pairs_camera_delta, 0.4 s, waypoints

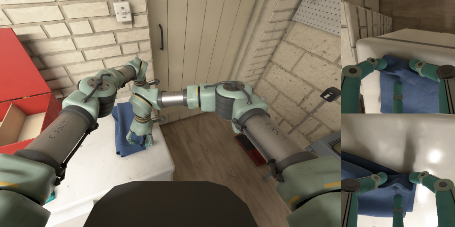R -131 121 661, -16 70 70, -11 69 -71, 44, tips 0 -30 146, 26 15 147, -27 15 147. L -157 -76 833, -7 51 86, 82 52 -24, 45, tips 0 31 147, 26 -15 147, -26 -15 146. Base. Head 0 48. Camera 602, 0 -66 -75

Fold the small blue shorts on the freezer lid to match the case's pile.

R: position x=+40 y=-57 z=-66 rotation rx=+0.6 ry=+4.7 rz=+0.9 grip=-1 thumb thumb_x=+0 thumb_y=+0 thumb_z=+0 index index_x=+0 index_y=+0 index_z=+0 middle middle_x=+0 middle_y=+0 middle_z=+0 | L: position x=-34 y=-25 z=-112 rotation rx=-0.5 ry=-8.3 rz=-14.1 grip=-1 thumb thumb_x=+0 thumb_y=+1 thumb_z=+0 index index_x=+1 index_y=+0 index_z=+0 middle middle_x=-1 middle_y=+0 middle_z=+0 | base forward=+0 left=+0 turn_left=+0.0
